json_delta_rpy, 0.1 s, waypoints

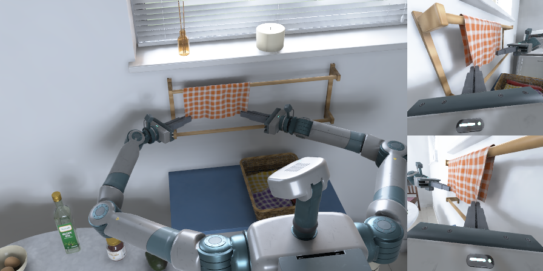R 804 35 339, 58 81 -1, 81 -58 -1, 2. L 797 271 344, 57 -82 -7, -82 -57 1, 2. Base. Camera -752 311 1364, 81 -5 -58, -10 -99 -5

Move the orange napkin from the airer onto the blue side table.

{"right": {"position": {"x": -55.6, "y": 5.6, "z": 10.0}, "rotation": {"roll": -1.3, "pitch": 10.1, "yaw": -0.2}, "grip": 0.00}, "left": {"position": {"x": -56.0, "y": 6.0, "z": 10.7}, "rotation": {"roll": 1.0, "pitch": 10.0, "yaw": 0.2}, "grip": 0.00}, "base": {"forward": -0.3, "left": -0.5, "turn_left": 0.0}}
